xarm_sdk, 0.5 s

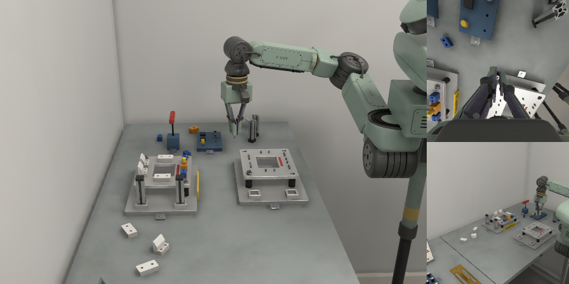R 634 -226 106, 1 -1 -100, -92 -39 -1, 4. Base. Camera 537 1150 669, 11 -91 -40, -99 -12 -1
arm.set_servo_cartesian([634.3, -226.4, 105.9, -179.5, -0.6, -67.1])
arm.set_gripper_position(30)
base.move(0.0, 0.0, 0.0)

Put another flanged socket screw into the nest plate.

arm.set_servo_cartesian([601.1, -178.0, 93.5, -179.6, 0.0, -67.1])
arm.set_gripper_position(15)
base.move(-0.2, -0.2, 0.0)
